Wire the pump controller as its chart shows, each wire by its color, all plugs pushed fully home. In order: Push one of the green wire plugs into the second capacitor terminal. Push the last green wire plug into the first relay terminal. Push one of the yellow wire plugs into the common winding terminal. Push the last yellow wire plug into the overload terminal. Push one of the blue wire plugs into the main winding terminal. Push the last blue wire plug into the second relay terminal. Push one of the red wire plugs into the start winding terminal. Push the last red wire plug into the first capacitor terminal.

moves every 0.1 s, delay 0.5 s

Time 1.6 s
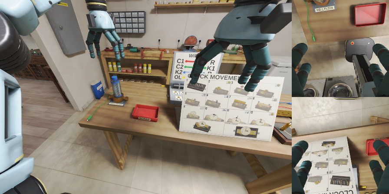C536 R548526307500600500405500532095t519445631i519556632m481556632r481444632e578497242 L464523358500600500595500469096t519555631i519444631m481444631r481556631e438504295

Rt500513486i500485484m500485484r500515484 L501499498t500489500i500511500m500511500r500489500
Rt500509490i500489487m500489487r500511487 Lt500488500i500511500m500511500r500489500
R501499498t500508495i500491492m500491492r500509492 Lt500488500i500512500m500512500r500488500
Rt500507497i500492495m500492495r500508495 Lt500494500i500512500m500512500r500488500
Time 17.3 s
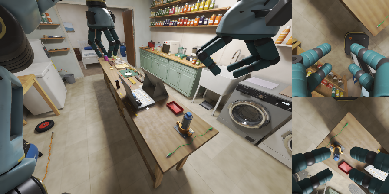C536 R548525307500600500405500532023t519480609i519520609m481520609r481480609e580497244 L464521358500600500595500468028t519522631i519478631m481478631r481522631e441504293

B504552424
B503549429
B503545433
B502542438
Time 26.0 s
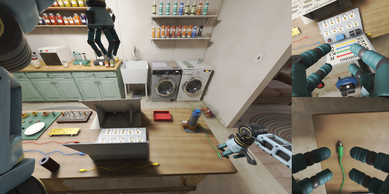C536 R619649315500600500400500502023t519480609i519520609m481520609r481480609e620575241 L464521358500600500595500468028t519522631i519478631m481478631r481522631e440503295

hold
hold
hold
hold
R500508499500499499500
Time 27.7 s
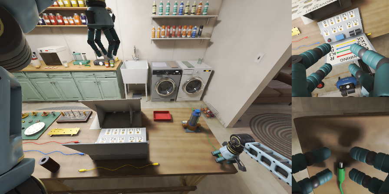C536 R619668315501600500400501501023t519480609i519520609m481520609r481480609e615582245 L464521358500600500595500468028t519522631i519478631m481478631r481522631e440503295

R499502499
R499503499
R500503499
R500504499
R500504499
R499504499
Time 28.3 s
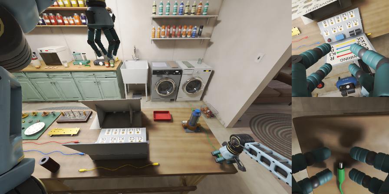C536 R619668315501600500400501501023t519480609i519520609m481520609r481480609e615582245 L464521358500600500595500468028t519522631i519478631m481478631r481522631e440503295

R499499499
hold
R500499499
hold
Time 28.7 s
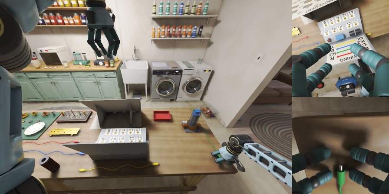C536 R619670315501600500400501501023t519480609i519520609m481520609r481480609e615583245 L464521358500600500595500468028t519522631i519478631m481478631r481522631e440503295

hold
hold
Rt500503500i500497500m500497500r500503500
Rt500505500i500495500m500495500r500505500
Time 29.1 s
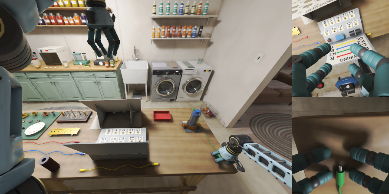C536 R619670316501600500400501501023t519480609i519520609m481520609r481480609e615583246 L464521358500600500595500468028t519522631i519478631m481478631r481522631e440503295

hold
Rt500505500i500495500m500495500r500505500
Rt500505500i500495500m500495500r500505500
Ri500495500m500495500r500505500
Rt500501500i500497499m500497499r500502499
Rt500502498i500496497m500496497r500504497
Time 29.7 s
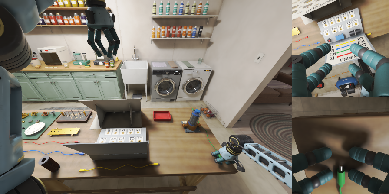C536 R619670315501600500400501501019t519483609i519518609m481518609r481482609e615583245 L464521358500600500595500468028t519522631i519478631m481478631r481522631e440503295

Rt500503497i500494495m500493495r500507495
Rm500493495r500507495
Rt500503498i500495497m500492495r500508495
Ri500497499
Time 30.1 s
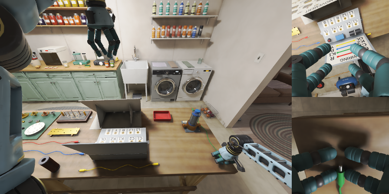C536 R619670315501600500400501501008t519488609i519512609m481513609r481488609e615583245 L464521358500600500595500468028t519522631i519478631m481478631r481522631e440503295

hold
Rt500498503i500505504m500499501r500501501
Ri500505504
R500495497t500498503m500499501r500501501
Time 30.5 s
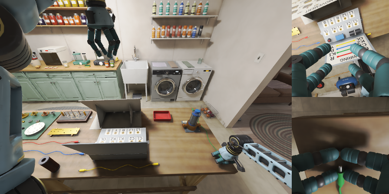C536 R619670315501600500400501501000t519491606i519507605m481511608r481489608e615583245 L464521358500600500595500468028t519522631i519478631m481478631r481522631e440503295

R500486494500498500500
R502473487500496500500i500501501m500498500r500503500
R504459476500493500500r500503499
R506451465500491500500m500497499
R506447457500490500500r500503498 L499500497
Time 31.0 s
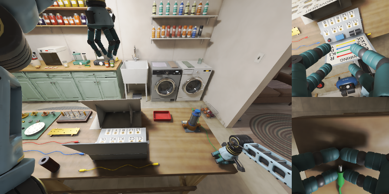C536 R619670315501600500400501501001t519491608i519508607m481512609r481488609e615583245 L464521358500600500595500468028t519522631i519478631m481478631r481522631e440503295

R506447453500489500500m500496498
R506448451499490501500
R507449451499490501500m500496497r500504497
R507449451499490501500
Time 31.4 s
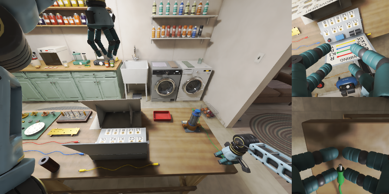C536 R620663312501600500400501497004t519490609i519510609m481512611r481488611e619579240 L463521358500600500595500468028t519522631i519478631m481478631r481522631e440503294

R506450450499490500500
R506450449499491500500m500496497r500504497
R506450449499491500500
R506451449499490501500r500504496
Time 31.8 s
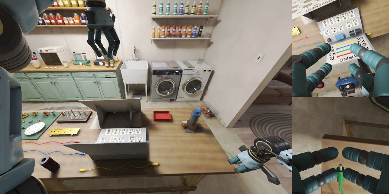C536 R622645297502600501401502485004t519490609i519510609m481511611r481488611e626570223 L464521358500600500595500468028t519522631i519478631m481478631r481522631e439503295

R506451449499490501500m500496496
R507451449499489501500r500505496e480485453
R506453451499489500500m500495496
R506457456499489500500
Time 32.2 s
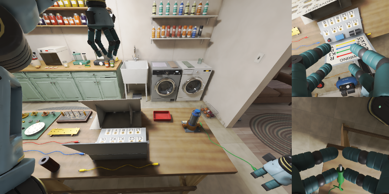C536 R624628281502600501403502474004t519490609i519510609m481511610r481489610e626560204 L464521358500600500595500468028t519522631i519478631m481478631r481522631e440503295

R505464463499490501500
R504473472499492501500
R502481481499494501500
Rr500506497
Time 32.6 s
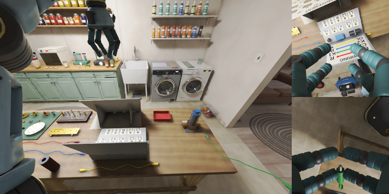C536 R627612264501600501407502463004t519490609i519510609m481511609r481489609e620552187 L464521358500600500595500468028t519522631i519478631m481478631r481522631e440504295

R500495496
Rm500494497
hold
hold
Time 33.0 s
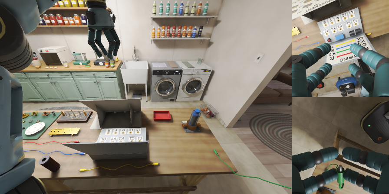C536 R629599251501600502412502452004t519490609i519510609m481511609r481489609e613550175 L464521358500600500595500469028t519522631i519478631m481478631r481522631e440504296

hold
R496489502501499500500r500506496 L501502498501503499500
R492480507503498502500 L506506498501506499500e493502500
R482474520508495505500 L516515498503514498500e485504501
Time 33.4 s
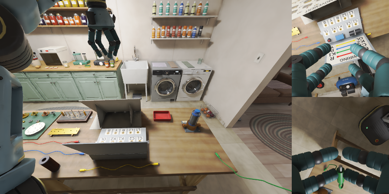C536 R629596249501600501413501450004t519490609i519510609m481511609r481489609e612550174 L464522358500600500595500468028t519522631i519478631m481478631r481522631e440504296

R472475533512493508500 L527524498504521497500e479508504
R463482544514492509500 L535531497505526496500e477511507
R459489548514492510500m500493496 L539534497505526495500e482512509
R457498550513492510500 L539535497504525494500
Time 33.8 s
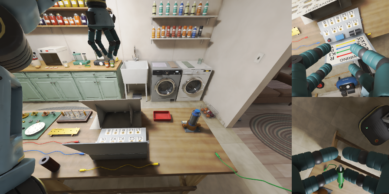C536 R629596249500600501414501450004t519490609i519510609m481511609r481489610e612550174 L464522358500600500595500468028t519522631i519478631m481478631r481522631e439503295

R457503549512492510500r500507496 L539535496504524494500
R457507549512493510500 L539535496503522494500
R456510549512493509500r500507495 L539536496503521494500
R456512549511493509500m500493495 L538536496502521494500
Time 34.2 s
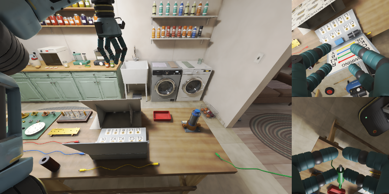C536 R621588259493599512417501444004t519490609i519510609m481511609r481489609e616552179 L472529358503600503586499449028t519522631i519478631m481478631r481522631e434505297

R456514549511493509500 L537536497502521495500
R456516548510494510500 L537536497501520495500e511511513
R457518548510494510500 L537536497501520494500e513511513
R457519547510494510500 L537536496501520494500
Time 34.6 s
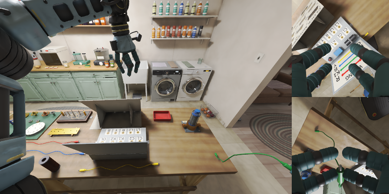C536 R607588276481595524423500437004t519490609i519510609m481511610r481489610e621553188 L486541357510599506568498427028t519522631i519478631m481478631r481522631e431509299

R457520547510494510500 L537535496501520494500
R457521546509494510500e500514546 L536536496500520495500
R457522546509494510500e497516546 L535536496500519494500
R458523546509494510500 L535537496500519494500
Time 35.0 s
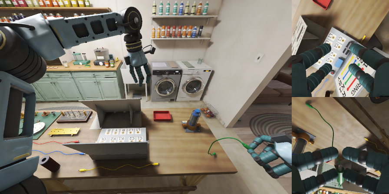C536 R593592293469589533428500431004t519490609i519510609m481511609r481489609e626556201 L499553356516598505548497413028t519522631i519478631m481478631r481522631e433513304

R458524546509494510500 L535537496500520494500
R458525545509494510500r500508494 L536537495499521494500
R458527545509494511500m500493494 L536538495499521494500
R458528544509494512500 L536539495499522494500
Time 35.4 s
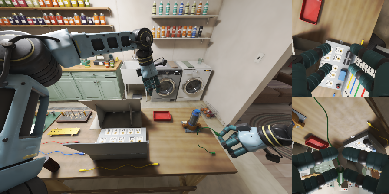C536 R578599310456581538433500425004t519490609i519510609m481511609r481489609e627561216 L512565354523597501526495404028t519522631i519478631m481478631r481522631e438517308

R459529543509494512500 L535540494498522494500
R464527537509494512500 L532538494498522495500
R470524530508495511500 L527534493498520495500e532528505
R479517520506496508500 L520527493499514496500
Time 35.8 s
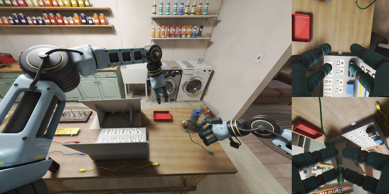C536 R564606326444572542440499420004t519490609i519510609m481511609r481489609e624567232 L525577353528596494503493400028t519522631i519478631m481478631r481522631e445524313

R487511511m500492495 L513520493500508497500
R494506504 L506512495500504499500
R497502501501500501500 L502505497
hold
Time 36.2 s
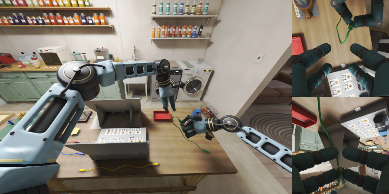C536 R551615341431559543447499416004t519490609i519510609m481511609r481489609e616578245 L537590351531594484476491403028t519522631i519478631m481478631r481522631e456535317

hold
hold
hold
hold
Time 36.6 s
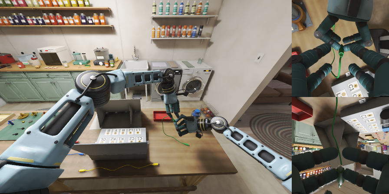C536 R545620346426552543450500413004t519490609i519510609m481511609r481489609e611584250 L543599349532592479463491407028t519522631i519478631m481478631r481522631e462541317

hold
L498498498
L497498497
hold
hold
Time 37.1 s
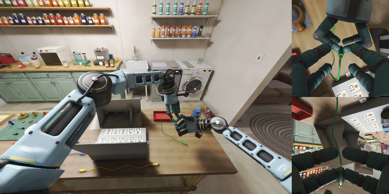C536 R545620346425551543450500413004t519490609i519510609m481511609r481489609e611584250 L543599349532592479463491408028t519522631i519478631m481478631r481522631e463541317

Rm500491495
L499500499
hold
hold
L501507497500499498500
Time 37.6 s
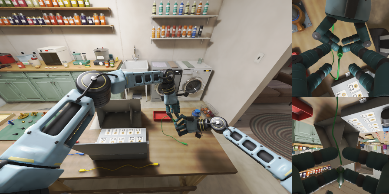C536 R545620347425551543450500413004t519490609i519510609m481511609r481489609e611584250 L543599349532592479463491408028t519522631i519478631m481478631r481522631e462541317

L503514496
Rr500508495 L505519495500499498500
L507518495
L506514495
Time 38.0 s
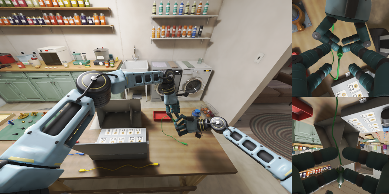C536 R545620347425551543450500413004t519490609i519510609m481510609r481489609e611584250 L543599349532592479463491408028t519522631i519478631m481478631r481522631e462541317

Rr500509494 L504509496
L501505497
hold
hold
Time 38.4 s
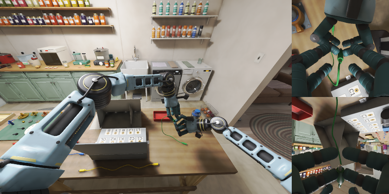C536 R545620347425551543450500413004t519490609i519510609m481510609r481489609e611584250 L545604348534592479464492407028t519522631i519478631m481478631r481522631e462543318

hold
Rm500492494 Lm500504501r500496501
Lm500509498r500491498
hold
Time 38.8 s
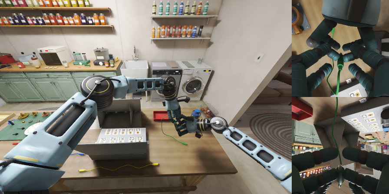C536 R545620346425551543450500413004t519490609i519510609m481510609r481489609e611584250 L546607347534592479464492407028t519522631i519478631m481478631r481522631e463545318

Lm500509497r500491497
Lm500509497r500491497
Lm500508497r500492497
Lm500508497r500492497
Rm500492493r500509493 Lm500508496r500492496
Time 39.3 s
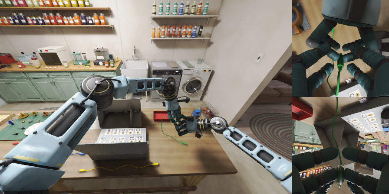C536 R545620347425551543450500413004t519490609i519510609m481510609r481489609e611584250 L546607347534592479464492407028t519522631i519478631m481483631r481517631e463545318

hold
hold
Rt500490500i500510500m500502495r500499495
Rm500504495r500497495 L499499499
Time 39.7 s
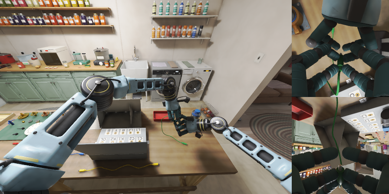C536 R545620347425551543450500413004t519490609i519510609m481510609r481489609e611584250 L546607347534592479464492407028t519522631i519478631m481490628r481510628e463545318

Rm500505496r500496496 Lm500507497
Rm500505498r500495498
Rm500506503r500494503
Rm500505504r500494504
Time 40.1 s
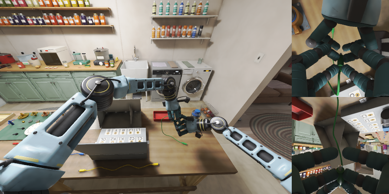C536 R545620347425551543450500413004t519490609i519510609m481511609r481489609e611584250 L546607347534592479464492407028t519522631i519478631m481491628r481509628e463545318

hold
hold
Rm500501501r500499501
hold
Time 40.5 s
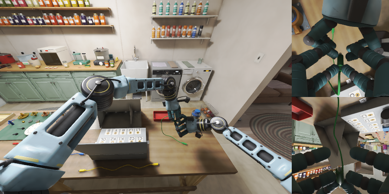C536 R545620347425551543450500413023t519480609i519520609m481516605r481485605e611584250 L546607347534592479464492407028t519522631i519478631m481491628r481509628e463545318

R504498496500500498500
R513495492498500495500
R524498488494499489500
R533506486490497481500
R538518487486496474500
R538528490485496470500
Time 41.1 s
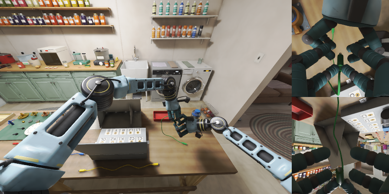C536 R545620346425551543450500413024t519480609i519520609m481520608r481480609e611584250 L546607347534592479464492407028t519522631i519478631m481491628r481509628e463545318

R534536493484496469500
R530543496484496468500
R527548497484495467500
R525552498485495467500
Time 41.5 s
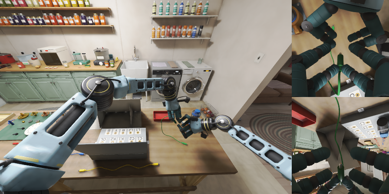C536 R552621343431561539451500413024t519480609i519520609m481520609r481480609e614580249 L546607347534592479464492407028t519522631i519478631m481491628r481509628e463545318

R521551499487496468500
R517549499489496471500
R511541499491497478500
R506532498495498486500
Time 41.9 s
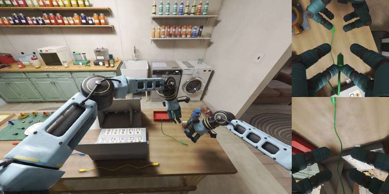C536 R565633340455586523455500411024t519480609i519520609m481520609r481480609e612574255 L546607347534592479464492407028t519522631i519478631m481491628r481509628e463545318

R502521498498499492500
hold
hold
hold
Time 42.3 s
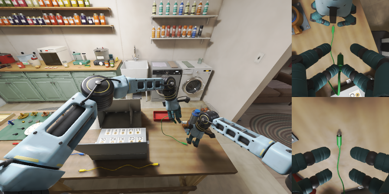C536 R574650339487599505460500408024t519480609i519520609m481520609r481480609e602575265 L546607347534592479464492407028t519522631i519478631m481491628r481509628e463545318

R499500499500500500500
hold
hold
R499507498499502500500
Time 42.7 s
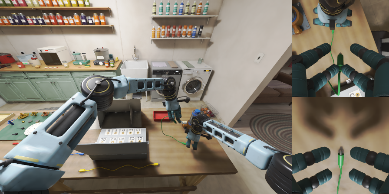C536 R576659339500600500462500408024t519480609i519520609m481520609r481480609e596578269 L546607347534592479464492407028t519522631i519478631m481491628r481509628e463545318

R500515497499504500500
R500522497
R500523498
R499519498
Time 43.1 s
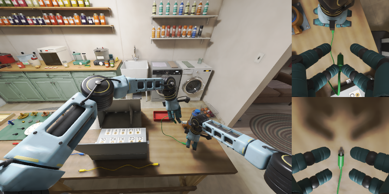C536 R576660339500600500462500408024t519480609i519520609m481520609r481480609e595578269 L546607347534592479464492407028t519522631i519478631m481491628r481509628e463545318

R499514498
R499508498
R500505499
hold
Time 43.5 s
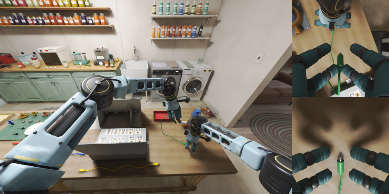C536 R576665339500600499459499409024t519480609i519520609m481520609r481480609e593580270 L546607347534592479464492407028t519522631i519478631m481491628r481509628e463545318

hold
hold
Rt500505500i500495500m500495500r500505500
Rm500490500
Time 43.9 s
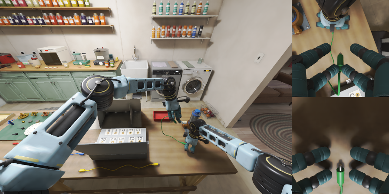C536 R576670339500600499459499409024t519480609i519520609m481520609r481480609e591583270 L546607347534592479464492407028t519522631i519478631m481491628r481509628e463545318

Rm500495500
Rt500505500i500495500m500495500r500504500
Rt500505500i500495500m500497500r500504500
Rr500504500
Rt500501499i500498499m500497499r500502499
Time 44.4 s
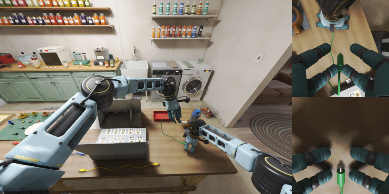C536 R576670339500600500459500409022t519481609i519520609m481519609r481481609e590583270 L546607347534592479464492407028t519522631i519478631m481491628r481509628e463545318

Rt500501498i500496497m500495497r500504497
Rt500502497i500494495m500493495r500507495
Ri500495496m500493495
Rt500503499i500496498m500492496r500508496
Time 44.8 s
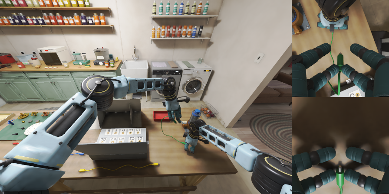C536 R576670339500600499459500409010t519488609i519514609m481512609r481486608e590583270 L546607347534592479464492407028t519522631i519478631m481491628r481509628e463545318

R499499498
Rm500493496r500507496
Rt500498503i500504504m500500501r500501501
Ri500504504r500502501
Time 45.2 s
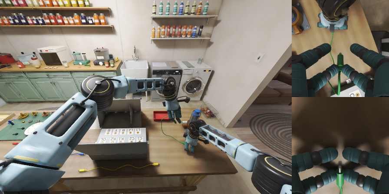C536 R576670339500600499459500409003t519490607i519509607m481511608r481488608e590583270 L546607347534592479464492407028t519522631i519478631m481491628r481509628e463545318

R498493498501500501500
R496483498501500502500
R487471498503498508500r500503500
R474460496506497515500r500504499
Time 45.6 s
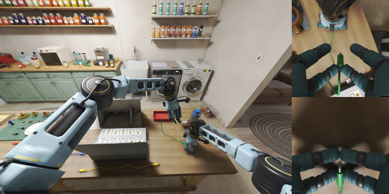C536 R576670339500600500459500409000t519492606i519506605m481510608r481488608e590583270 L546607347534592479464492407028t519522631i519478631m481491628r481509628e463545318

R460457494509496522500m500498499
R448460492510495525500
R441467491510494527500m500497498
R437473491510494527500r500504498
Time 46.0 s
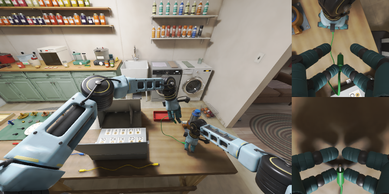C536 R575667339499600500459500409003t519490609i519510609m481512610r481488610e592582270 L546607347534592479464492407028t519522631i519478631m481491628r481509628e463545318

R435478492509495528500m500496497r500504497
R434481492509495528500
R437483493508495528500
R443485493508495527500m500496497r500504497
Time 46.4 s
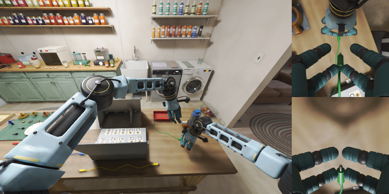C536 R561654338475596510463500407004t519490609i519510609m481512610r481489611e601579264 L546607347534592479464492407028t519522631i519478631m481491628r481509628e463545318

R454488495506496523500m500495497
R467492496505497518500r500504496
R480495498503498512500
R490498498m500495496
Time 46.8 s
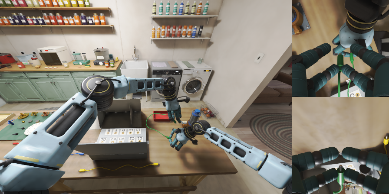C536 R539646335446583517469500405004t519490609i519510609m481512610r481489610e604583260 L546607347534592479464492407028t519522631i519478631m481491628r481509628e463545318

R496499499501499503500m500494496
R498499499
R499499499
hold
